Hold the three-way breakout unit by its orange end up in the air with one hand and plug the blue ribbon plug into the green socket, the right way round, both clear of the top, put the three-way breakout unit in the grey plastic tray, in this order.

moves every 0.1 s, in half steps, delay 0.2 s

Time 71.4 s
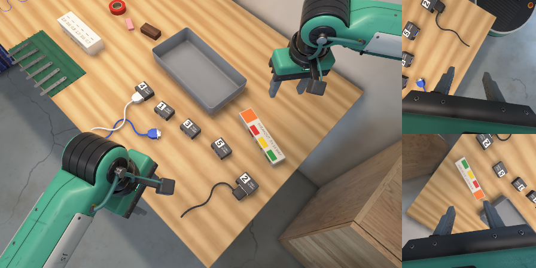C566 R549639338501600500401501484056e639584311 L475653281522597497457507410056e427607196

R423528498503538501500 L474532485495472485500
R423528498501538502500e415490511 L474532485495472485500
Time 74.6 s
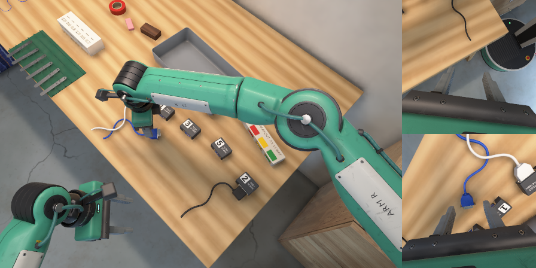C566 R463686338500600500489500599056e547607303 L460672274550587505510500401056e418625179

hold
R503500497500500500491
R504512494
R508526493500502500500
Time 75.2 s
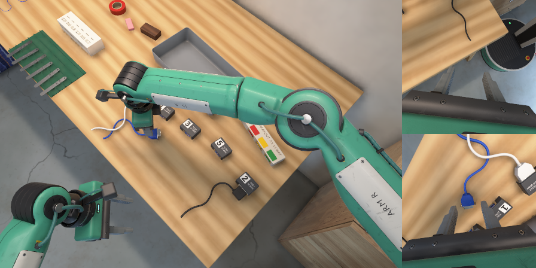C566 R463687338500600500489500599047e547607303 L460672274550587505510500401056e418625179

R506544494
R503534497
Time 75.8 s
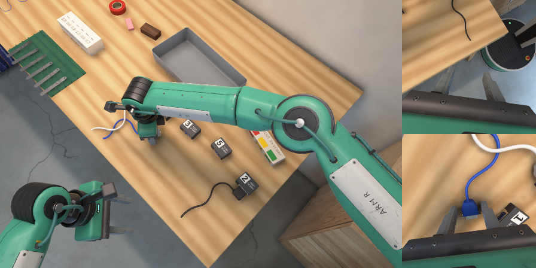C566 R465699337500600499491501600047e547613304 L460672274550587505510500401056e418625179

hold
R503498497500500500460
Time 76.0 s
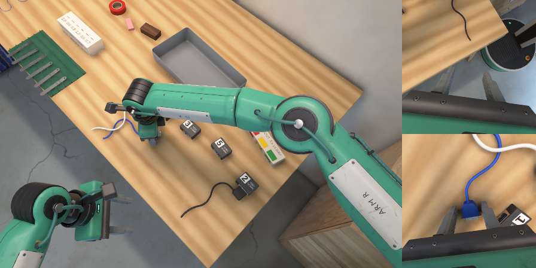C566 R465700337500600500491500600047e547614304 L460672274550587505510500401056e418625179

R503498497500500500460
R502496499500500500460
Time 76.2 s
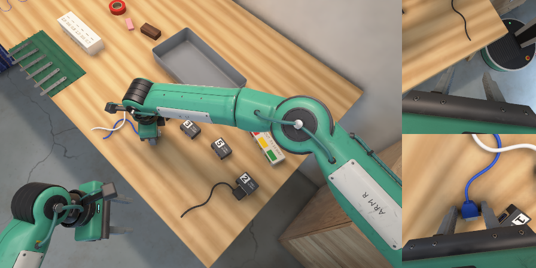C566 R464700337500600500491500600047e547614304 L460672274550587505510500401056e418625179

R502498499500500500490
R502498499500500500490
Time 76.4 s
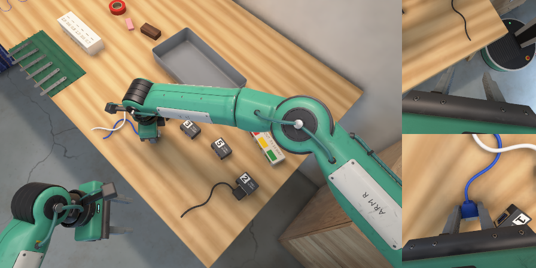C566 R465700337500600499491501600030e547614304 L460672274550587505510500401056e418625179

R504498499500500500490
hold
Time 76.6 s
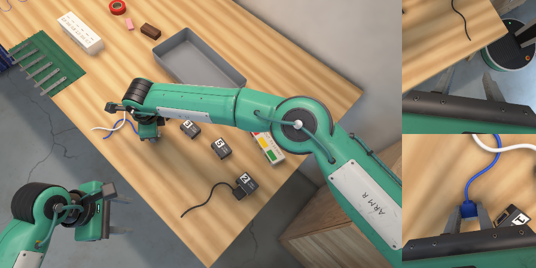C566 R464700337500600499491501600030e547614304 L460672274550587505510500401056e418625179

hold
hold
hold
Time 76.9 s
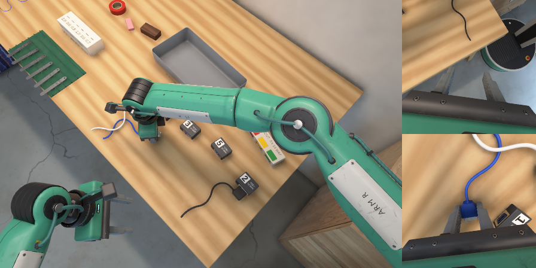C566 R465700337500600499491501600030e547614304 L460672274550587505510500401056e418625179

hold
R504494494
R509492489502500499500
R518490477
R529492467e532484519
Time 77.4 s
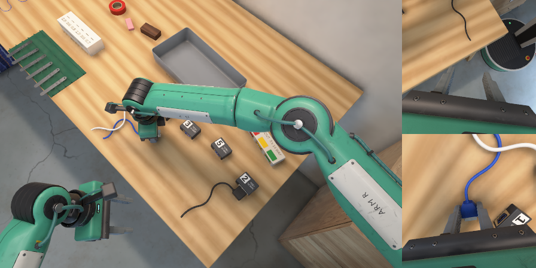C566 R465700337500600499491501600030e547614304 L460672274550587505510500401056e418625179

R539496458e544488525
R541496453
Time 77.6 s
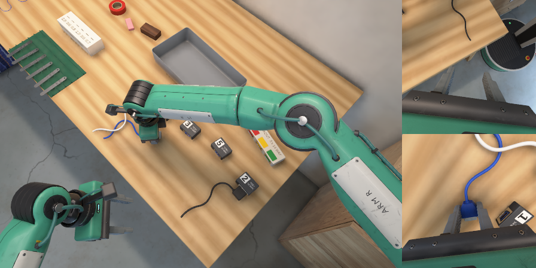C566 R466699335500600500490500600030e549611305 L460672274550587505510500401056e418625179

R546496447
R548498442
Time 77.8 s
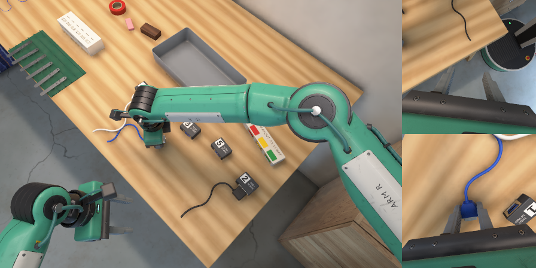C566 R470699330500600501491499600030e555609308 L460672274550587505510500401056e418624179

R550498440
R548500442
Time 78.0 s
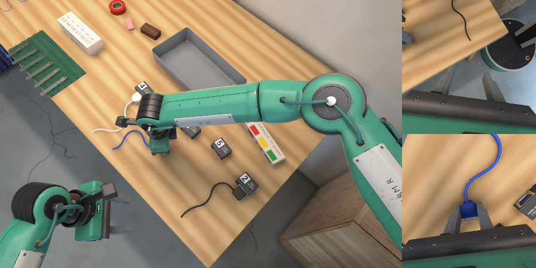C566 R474699325500600501491499600030e559606310 L460672274550587505510500401056e418624179

R538502456
R525504473e515506508
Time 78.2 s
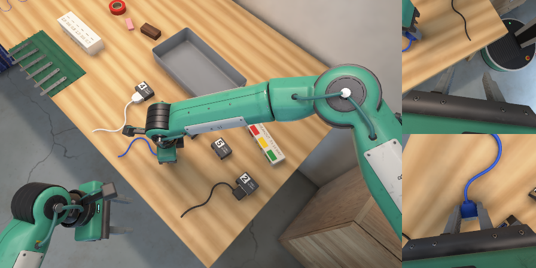C566 R479699319500600501491499600030e564602312 L460672274550587505510500401056e418624179

R512504486e511516507
R506502494500500500522e506520506
